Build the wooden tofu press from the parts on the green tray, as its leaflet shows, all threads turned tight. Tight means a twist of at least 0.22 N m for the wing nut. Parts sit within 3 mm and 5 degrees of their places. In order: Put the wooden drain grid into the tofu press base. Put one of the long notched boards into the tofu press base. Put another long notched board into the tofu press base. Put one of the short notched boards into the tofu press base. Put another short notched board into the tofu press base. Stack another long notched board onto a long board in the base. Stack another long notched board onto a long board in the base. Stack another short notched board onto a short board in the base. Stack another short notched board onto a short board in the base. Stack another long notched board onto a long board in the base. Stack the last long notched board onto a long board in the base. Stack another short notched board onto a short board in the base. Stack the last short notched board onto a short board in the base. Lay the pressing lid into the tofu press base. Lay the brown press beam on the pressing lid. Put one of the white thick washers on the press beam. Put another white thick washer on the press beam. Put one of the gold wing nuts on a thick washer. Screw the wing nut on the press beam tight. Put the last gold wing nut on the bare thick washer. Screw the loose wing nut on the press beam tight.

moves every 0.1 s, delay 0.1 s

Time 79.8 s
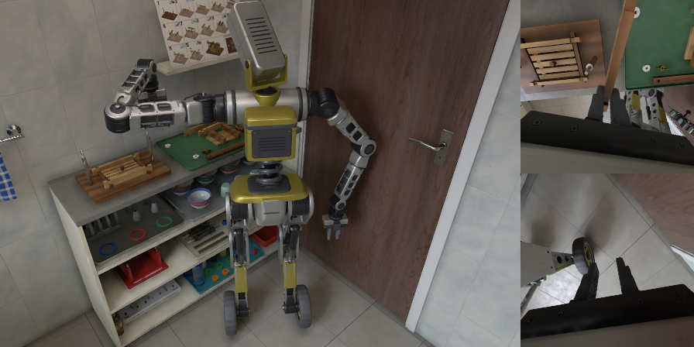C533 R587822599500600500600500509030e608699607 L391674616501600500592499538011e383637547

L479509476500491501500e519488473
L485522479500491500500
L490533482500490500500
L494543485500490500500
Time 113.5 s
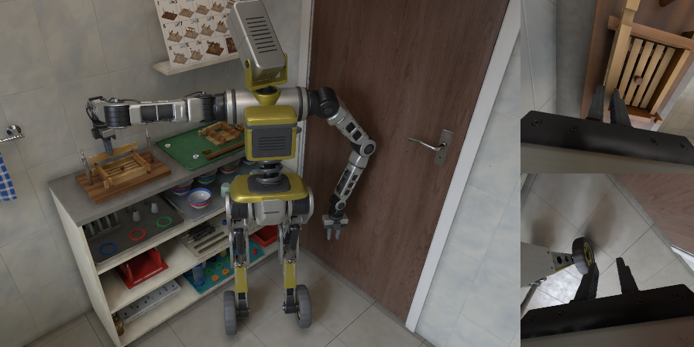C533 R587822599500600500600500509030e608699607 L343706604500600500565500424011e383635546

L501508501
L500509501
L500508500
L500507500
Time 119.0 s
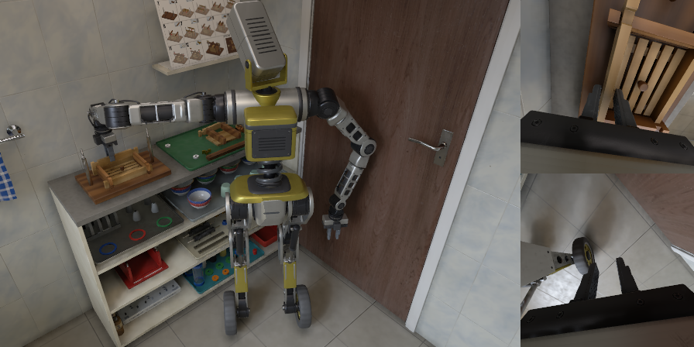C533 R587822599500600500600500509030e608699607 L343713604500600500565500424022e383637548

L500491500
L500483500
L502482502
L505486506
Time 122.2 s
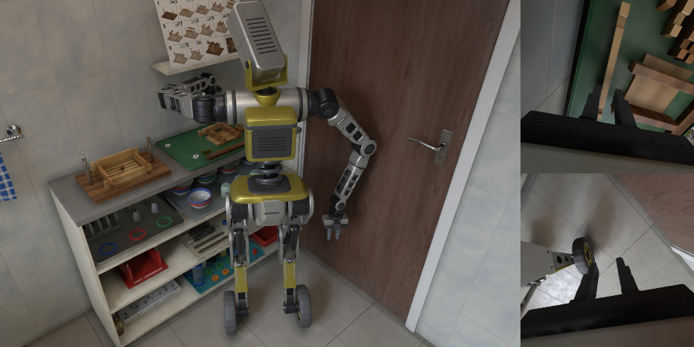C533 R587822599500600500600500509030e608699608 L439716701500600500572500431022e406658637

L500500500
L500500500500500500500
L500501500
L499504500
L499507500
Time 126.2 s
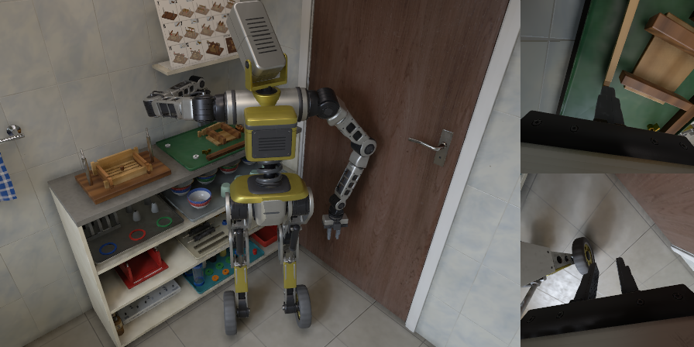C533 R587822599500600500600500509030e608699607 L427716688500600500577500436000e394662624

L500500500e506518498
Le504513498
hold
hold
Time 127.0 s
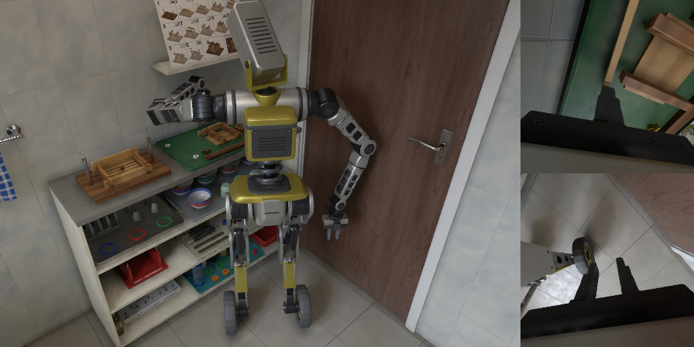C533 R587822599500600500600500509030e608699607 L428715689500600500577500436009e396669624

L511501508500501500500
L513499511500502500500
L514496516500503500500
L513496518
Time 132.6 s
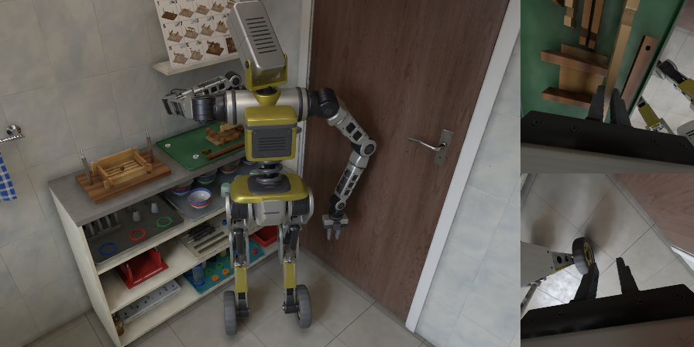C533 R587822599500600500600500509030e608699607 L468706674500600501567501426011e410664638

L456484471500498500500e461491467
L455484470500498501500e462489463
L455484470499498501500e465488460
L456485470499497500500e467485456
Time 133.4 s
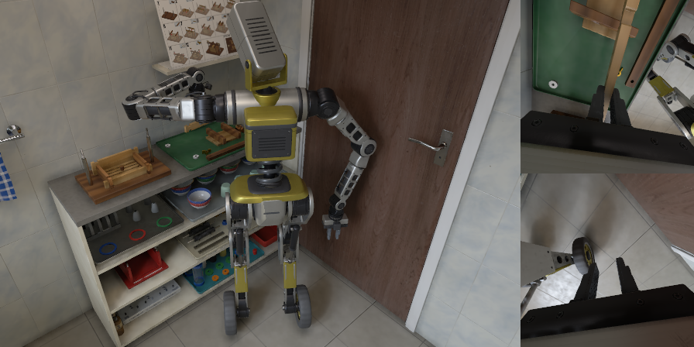C533 R587822599500600500600500509030e608699607 L431693648500600501572501431011e380653603

L454486472499496500500
L455487470499497501500
L456488468500497501500
L459491465
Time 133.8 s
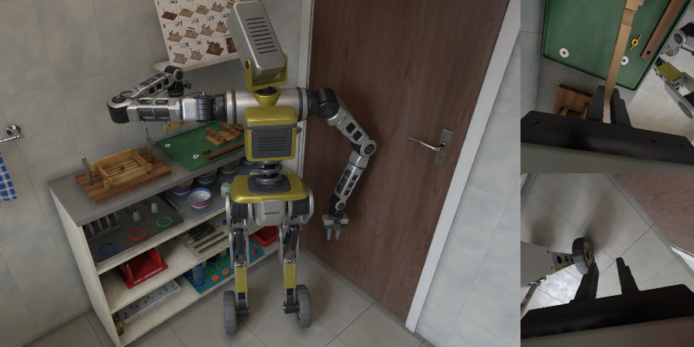C533 R587822599500600500600500509030e608699607 L413687637500600500576500434011e376644577

L461493461500500500500
L464497457500502500500
L466502456500502500500
L468508456499503500500
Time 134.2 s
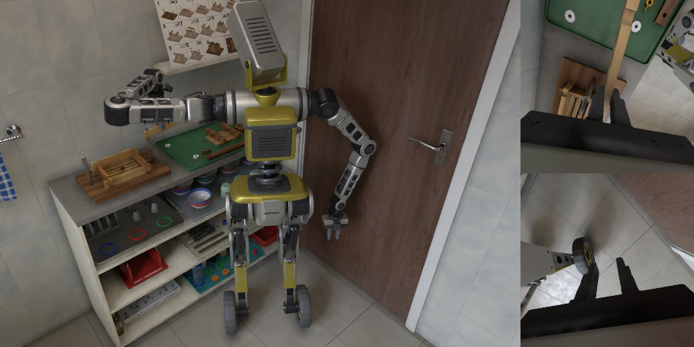C533 R587822599500600500600500509030e608699607 L395685618500600501575500434011e383633549

L468513457499504500500
L467518460500505501500e526499466
L466522462500505501500e522503473
L465524464500505500500
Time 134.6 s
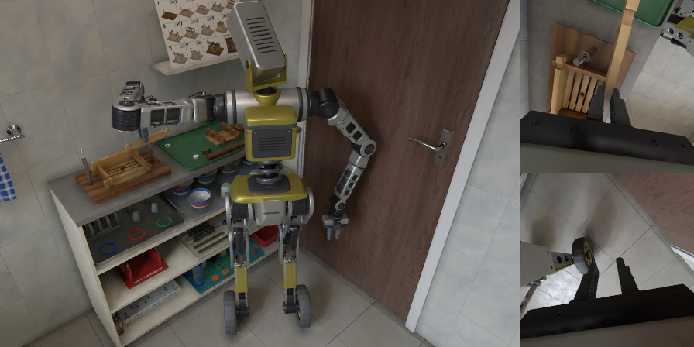C533 R587822599500600500600500509030e608699607 L382690602500600500572500431011e395630531

L465524466500505500500
L468521469500505501500
L473518473499504501500
L482515481499503501500
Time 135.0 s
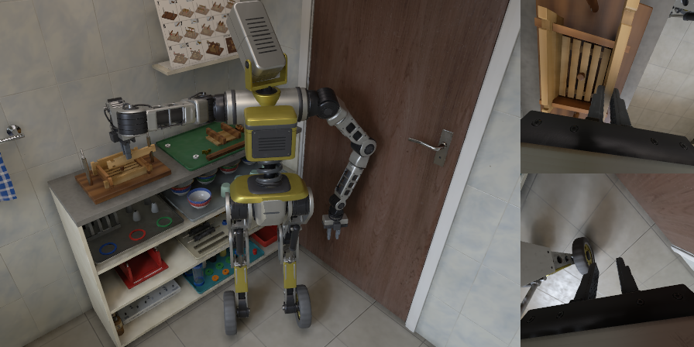C533 R587822599500600500600500509030e608699607 L367701585500600500566500425011e401631524

L490513490
L496508496
hold
hold
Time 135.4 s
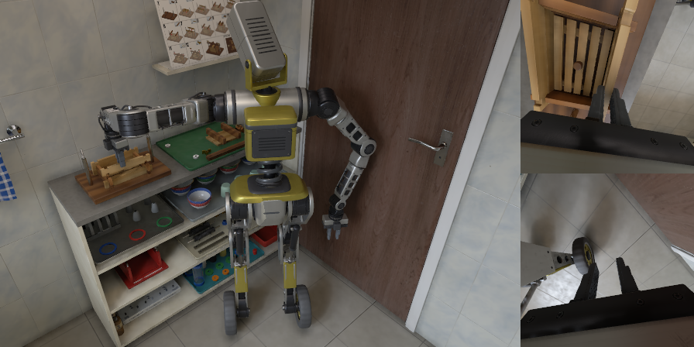C533 R587822599500600500600500509030e608699607 L363706581500600500565500424011e402632523

hold
L500503500
L500507500
L500509501
L501508501
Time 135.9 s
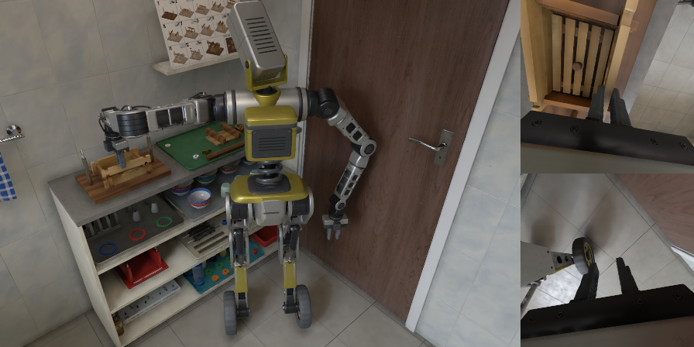C533 R587822599500600500600500509030e608699607 L363708581500600500565500424011e401632524

L501507500e499505500
L500507500
L499507500
L500505500
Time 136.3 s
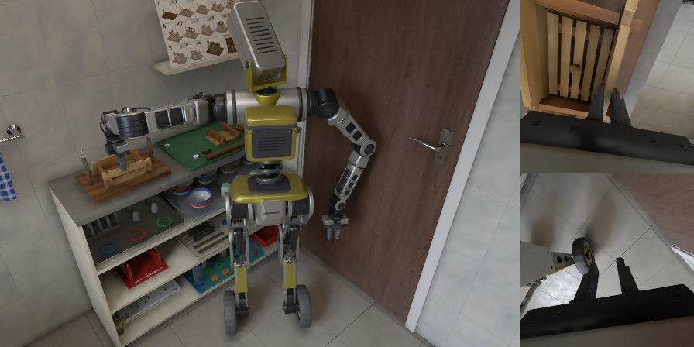C533 R587822599500600500600500509030e608699607 L363711581500600500565500424011e401634524

L500504500
L500504500
hold
hold
L500503500500500500511
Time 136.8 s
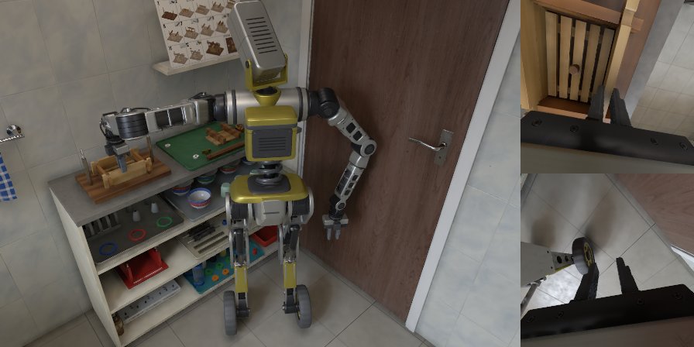C533 R587822599500600500600500509030e608699607 L363712581500600500565500424011e400634524

hold
hold
hold
hold
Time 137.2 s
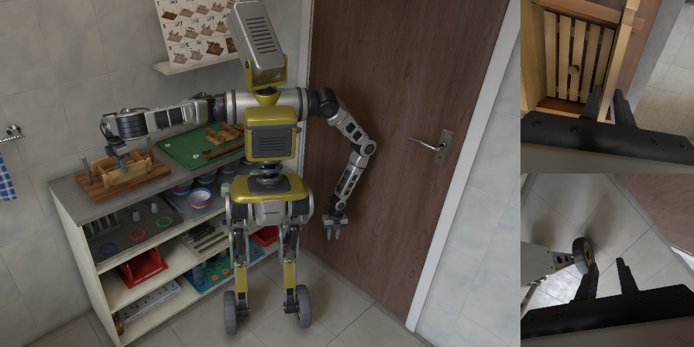C533 R587822599500600500600500509030e608699607 L363713581500600500565500424022e400634524

hold
L500491500
L501482500
L504480502500501500500
L508481505
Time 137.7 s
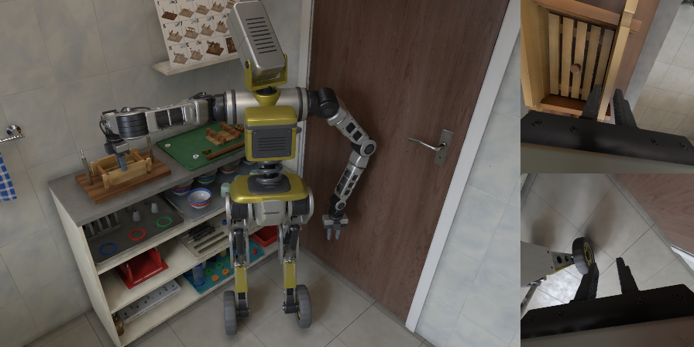C533 R587822599500600500600500509030e608699607 L363710581500600500565500424022e401633523

L516479511500501500500
L525476517500502500500e501495501
L532474525500502500500e497496504
L534474531500502500500e491497509
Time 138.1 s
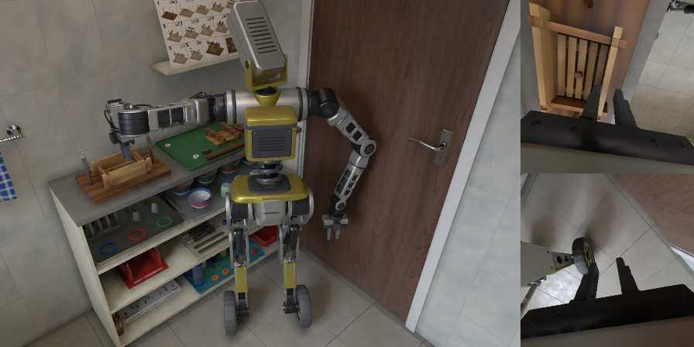C533 R587822599500600500600500509030e608699607 L370699586500600500563500422022e403630523

L533476535500503500500e484498516
L531477538e477500525
L530480541500502499500e472502532
L529483543e469506540
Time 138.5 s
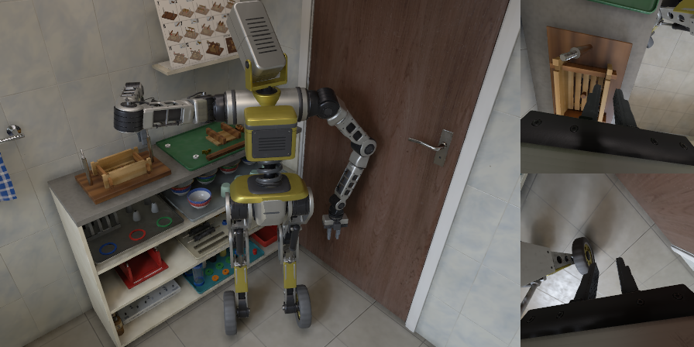C533 R587822599500600500600500509030e608699607 L384688601499600500560501420022e396629529

L530488543
L532493543
L534500542
L535507541
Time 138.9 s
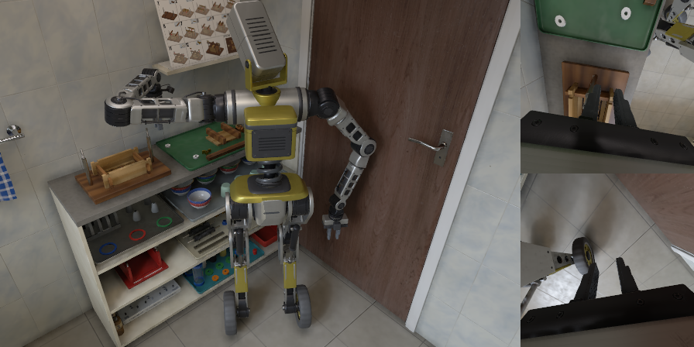C533 R587822599500600500600500509030e608699607 L397683619500600500559500420022e383633549

L537512538500499500500
L538516535
L539519533500499500500
L539520533501498499500
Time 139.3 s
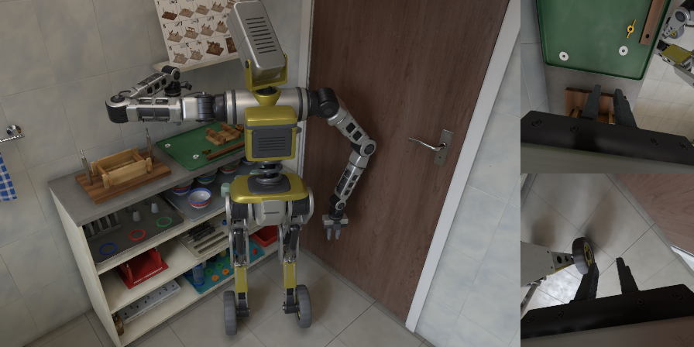C533 R587822599500600500600500509030e608699607 L412687636499600500560500420022e376643575

L540521532
L540522532500499500500e516525555
L539521533
L538520534
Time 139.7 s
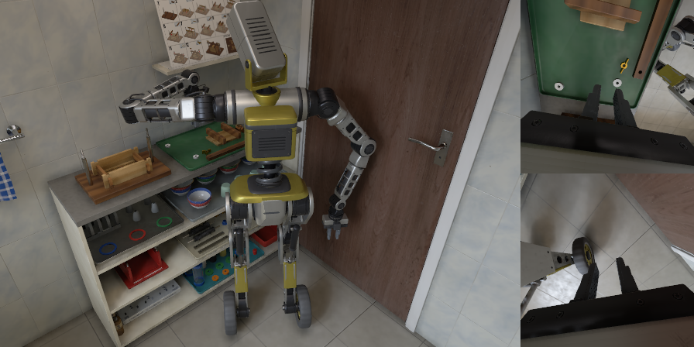C533 R587822599500600500600500509030e608699607 L430697650500600500562500421022e380655600

L536520534501499500500
L535520536
L533518539
L531517542
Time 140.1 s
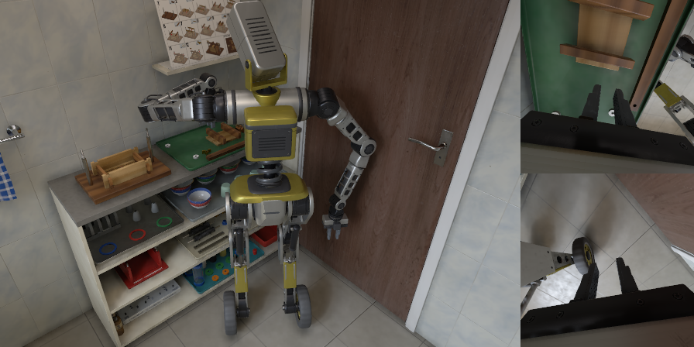C533 R587822599500600500600500509030e608699607 L445705666499600500563500422022e391664620

L528516544
L525514546
L523512548
L523510550
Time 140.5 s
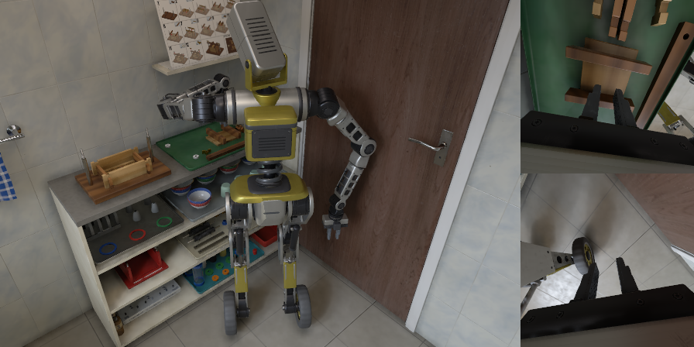C533 R587822599500600500600500509030e608699607 L458712684499600499563500422022e407668635

L522508550
L521506549
L519505543501500499500
L516506536
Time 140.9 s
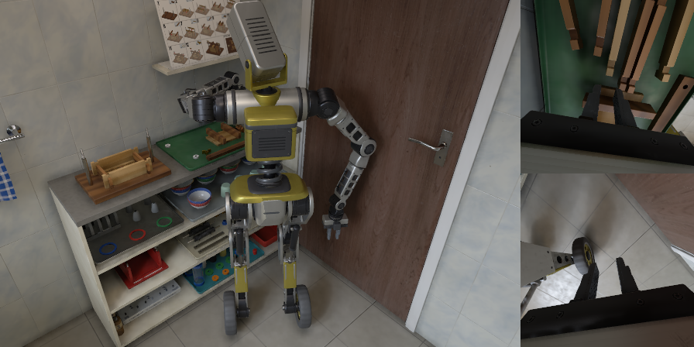C533 R587822599500600500600500509030e608699607 L468716705499600499563500422022e427666646

L509508524
L504509514
L500506507
hold
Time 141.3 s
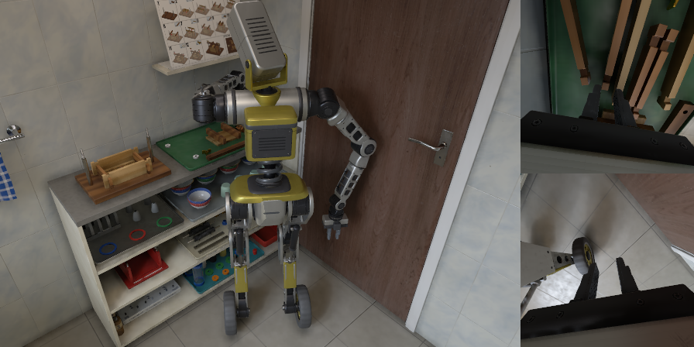C533 R587822599500600500600500509030e608699607 L473720716500600499563500422022e443662651

hold
hold
L500501500500500500496
L500503501
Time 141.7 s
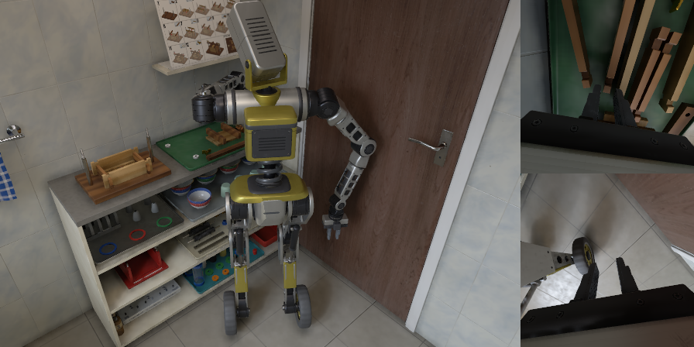C533 R587822599500600500600500509030e608699607 L473720717500600500563500422022e444662651

L499509501
L499514500
L500512500
L501507500
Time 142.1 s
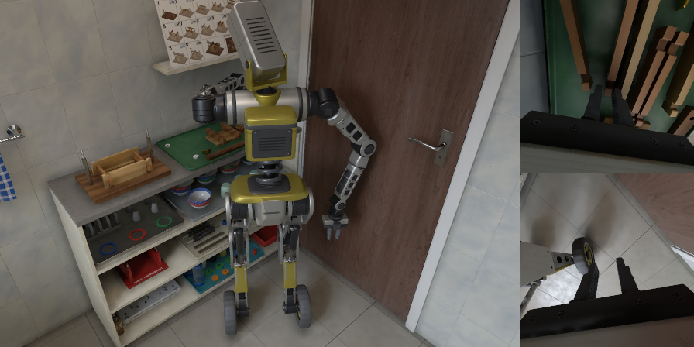C533 R587822599500600500600500509030e608699607 L472723717500600500563500422018e445664651

L500503500
hold
L500501500
hold
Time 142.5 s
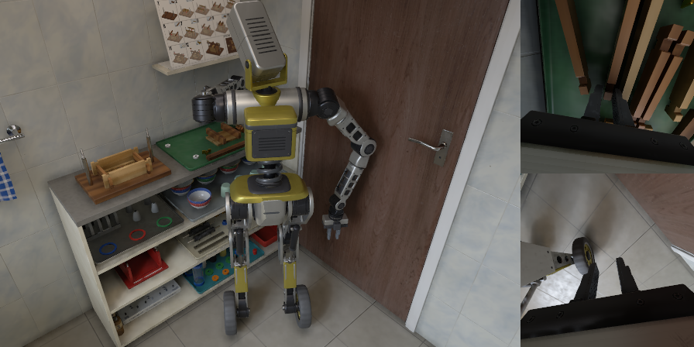C533 R587822599500600500600500509030e608699607 L473725717500600500563500422018e446664650

L500500500
hold
L500499500500499500482
hold
L500500500500500500500
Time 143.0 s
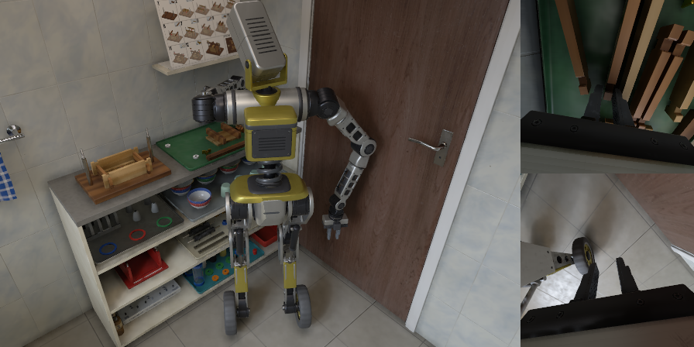C533 R587822599500600500600500509030e608699607 L473726717500600500563500423011e446664650

hold
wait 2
L500491500
L500482499
L499479496500499500500
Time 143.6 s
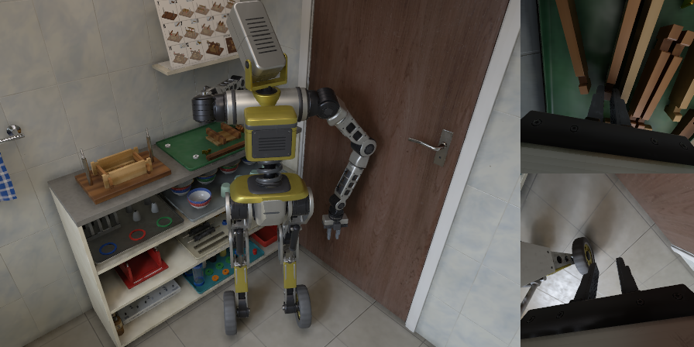C533 R587822599500600500600500509030e608699607 L473724717500600500563500423011e445664650

L498482490500497500500e479495499
L495484479500494500500
L491487467500491500500
L487490456499488499500
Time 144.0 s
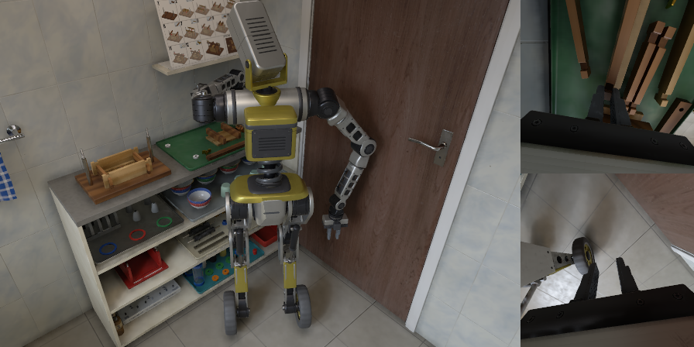C533 R587822599500600500600500509030e608699607 L472716712499600501567501426011e436662650

L484491450499486499500
L480490448499485500500
L478489449499485500500
L474487452499485500500e459494475
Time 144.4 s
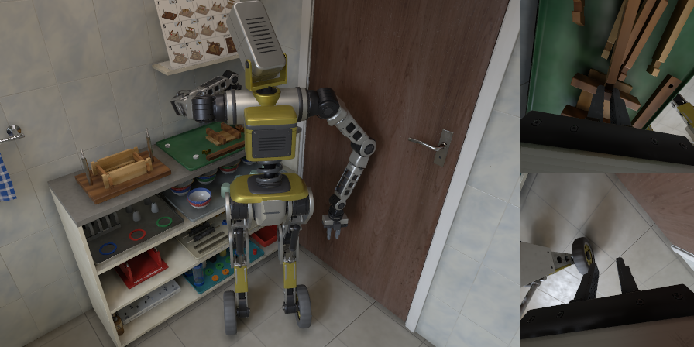C533 R587822599500600500600500509030e608699607 L465711692500600501580501440011e415668640

L471485455499486500500e458486473
L468482458499486500500e461487470
L467481460499486500500
L464480463499486500500
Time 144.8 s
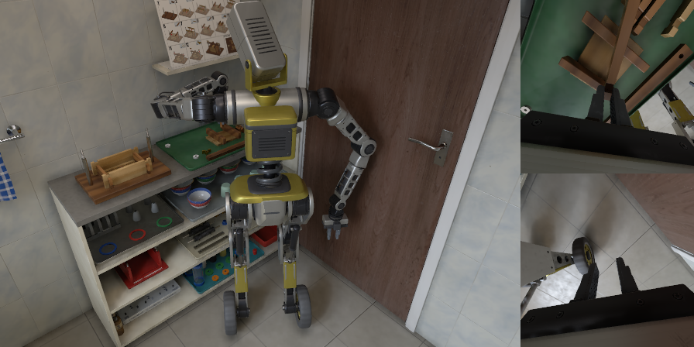C533 R587822599500600500600500509030e608699607 L453705672500600501591501458011e398664628

L462479465499486499500
L461478466499486499500
L460478467499486500500
L460478468499485500500
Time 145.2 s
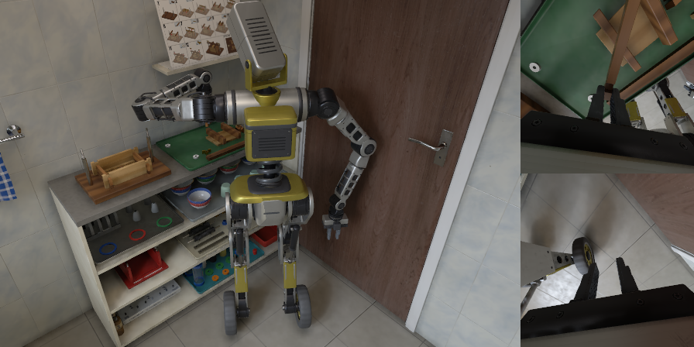C533 R587822599500600500600500509030e608699607 L437696656500600501598500478011e384658611

L460478469500485500500
L459479469500485500500
L459479468499486500500
L460479467499486500500
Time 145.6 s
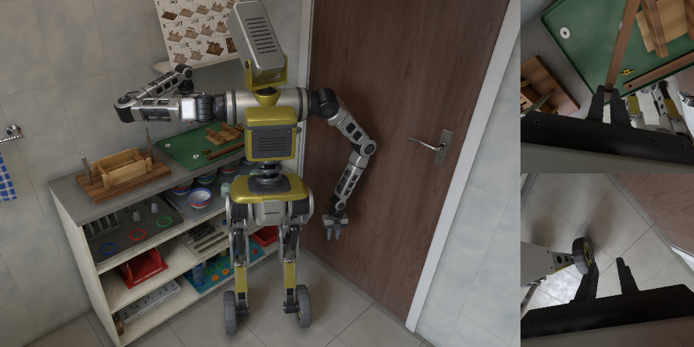C533 R587822599500600500600500509030e608699607 L423688644500600501600500497011e376648587

L461480466500485500500
L462481465500485500500
L462482464500486500500
L462485463500486501500
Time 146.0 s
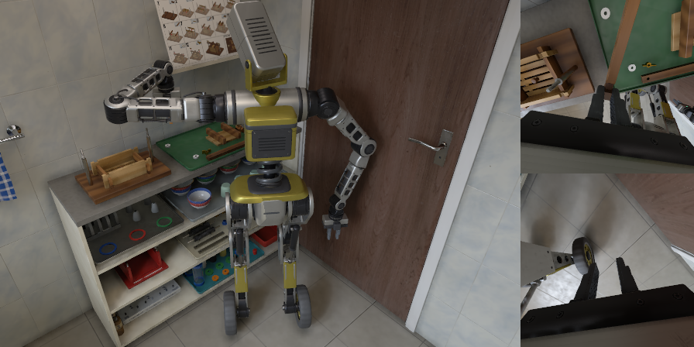C533 R587822599500600500600500509030e608699607 L403678627500600500598500522011e378636561

L462488463500486501500
L467494466500488500500
L473501469499490500500e519497469
L481510473499490500500
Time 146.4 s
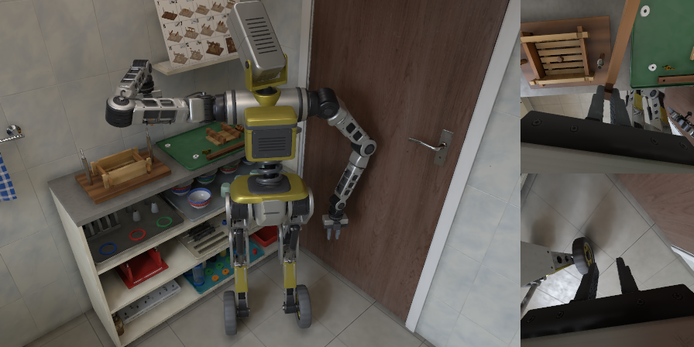C533 R587822599500600500600500509030e608699607 L388673611500600501591499541011e388630540

L488519476500490501500
L495531477500490501500
L500540478500489500500
L503543483500490500500e513503485
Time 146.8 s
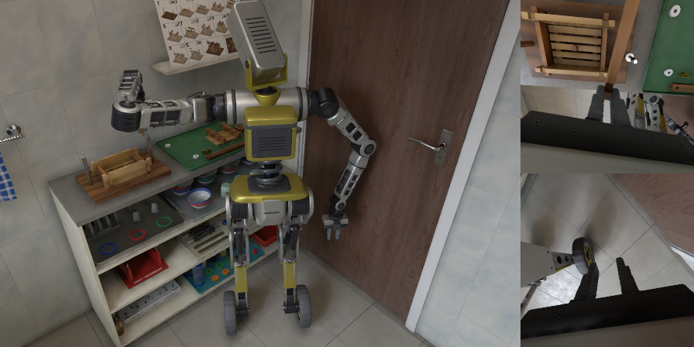C533 R587822599500600500600500509030e608699607 L382681600500600500584500554011e396629529

L504540488500492500500e508503490
L503531493500495500500e503503496
L502521496
L501511499
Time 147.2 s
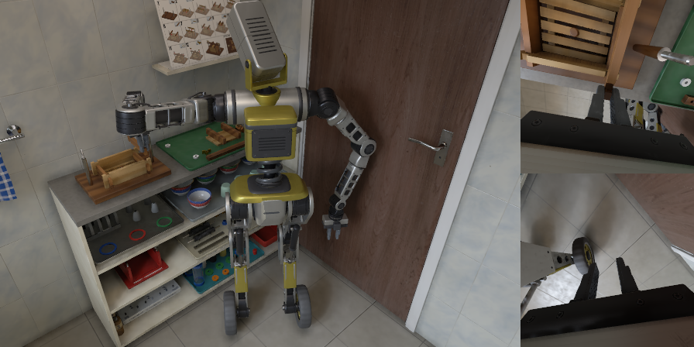C533 R587822599500600500600500509030e608699607 L384698594500600500577500564011e400630525

hold
L500500500
hold
L500500500
L500504500
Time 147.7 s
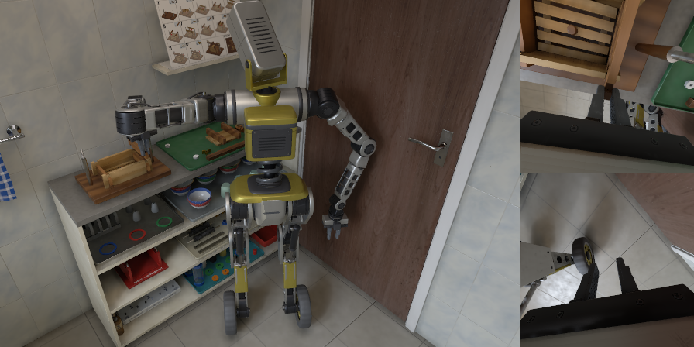C533 R587822599500600500600500509030e608699607 L384701594500600500577500564011e400631525

L500508501500499500500
L500509500
L500509500
L500508500
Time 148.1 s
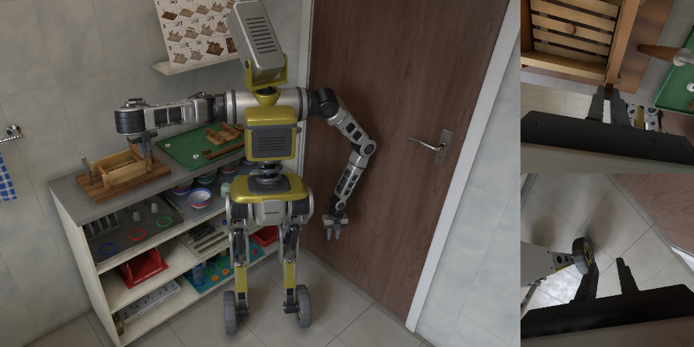C533 R587822599500600500600500509030e608699607 L384704594500600500576500565011e399631526

L500507500
L500506500
L500505500
L500504500
